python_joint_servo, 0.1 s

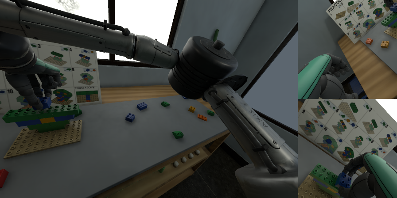R joints 135 8 -92 85 76 -86 78, 594 93 136, -1 -2 -100, 100 -1 -1, 26, tips 16 25 125, 25 65 126, 6 66 125, -10 43 56, -22 42 51. L joints 144 104 -74 121 100 -98 14, 400 419 217, -1 0 -100, -100 9 1, 53, tips 15 -13 125, 21 -81 125, 4 -81 126, -12 -82 122, -27 -84 109. Torso joints 70. Base. Head -28 12. Camera 258 -44 343, 71 -47 -52, -44 -88 18
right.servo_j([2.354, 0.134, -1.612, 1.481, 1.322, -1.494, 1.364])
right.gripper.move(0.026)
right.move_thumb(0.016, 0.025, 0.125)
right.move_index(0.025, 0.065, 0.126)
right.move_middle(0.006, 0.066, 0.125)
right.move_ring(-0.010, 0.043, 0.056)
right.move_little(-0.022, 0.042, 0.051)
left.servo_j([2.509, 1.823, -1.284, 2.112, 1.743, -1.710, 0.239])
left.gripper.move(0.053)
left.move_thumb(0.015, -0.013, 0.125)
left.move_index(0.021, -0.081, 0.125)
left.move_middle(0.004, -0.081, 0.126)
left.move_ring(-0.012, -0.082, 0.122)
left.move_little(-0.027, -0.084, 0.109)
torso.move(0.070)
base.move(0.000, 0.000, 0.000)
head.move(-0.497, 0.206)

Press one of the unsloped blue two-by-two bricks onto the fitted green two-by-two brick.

right.servo_j([2.346, 0.140, -1.620, 1.499, 1.306, -1.494, 1.416])
right.gripper.move(0.011)
right.move_thumb(0.019, 0.050, 0.117)
right.move_index(0.022, 0.051, 0.122)
right.move_middle(0.006, 0.056, 0.121)
left.move_index(0.021, -0.082, 0.126)
